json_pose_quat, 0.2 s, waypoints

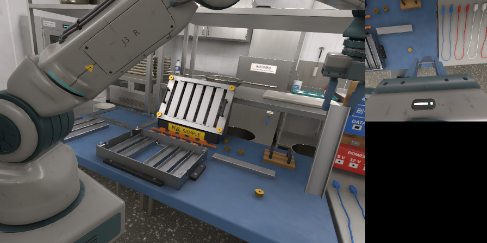R 553 -431 1133, 18 2 -98, 17 -99 1, 40. Base. Camera -63 -400 1221, 79 53 -32, 58 -81 11
{"arm": {"position": [0.553, -0.431, 1.133], "rotation": [0.001, -0.992, -0.085, -0.091], "gripper": 0.040}, "base": [0.000, 0.000, 0.000]}

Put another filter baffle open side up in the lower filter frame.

{"arm": {"position": [0.550, -0.333, 1.123], "rotation": [0.000, -0.994, -0.085, -0.066], "gripper": 0.035}}
